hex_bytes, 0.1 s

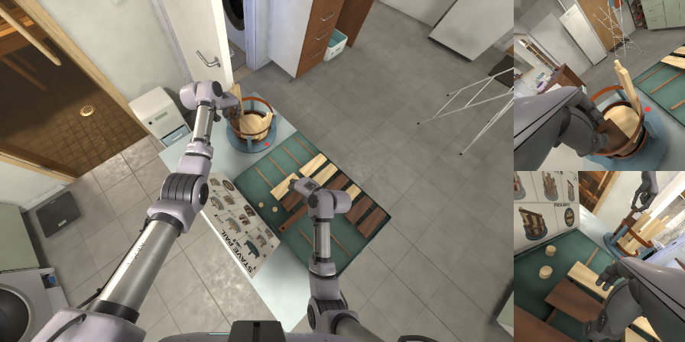R 180 788 197, 0 100 1, -63 -1 78, 64, tips 15 7 124, 24 86 126, 5 86 125, -11 40 66, -27 37 59. L -99 646 500, 6 100 4, -74 7 -67, 10, tips 15 -33 124, 21 -59 126, 5 -58 125, -12 -43 56, -28 -40 50. Base. Head 0 69. Camera 856, 0 93 36, 100 0 0

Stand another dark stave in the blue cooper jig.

800800800800800800559800800800800800800800800800800800800800800800800800800800800800FFF800800800800800800800800800800800800800800800800800800800800
